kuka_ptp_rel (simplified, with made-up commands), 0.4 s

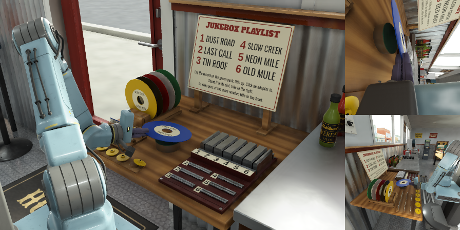R joints -68 48 -21 135 -128 75 75, 458 198 81, 91 -37 -21, 19 -7 98, 1. Torso joints 498. Base. Camera -249 -561 647, 67 60 -44, 65 -76 -3

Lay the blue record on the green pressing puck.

PTP_REL {A1 0.16, A2 1.10, A3 0.24, A4 -0.26, A5 -0.38, A6 0.36, A7 0.79}
GRIP(0.3)
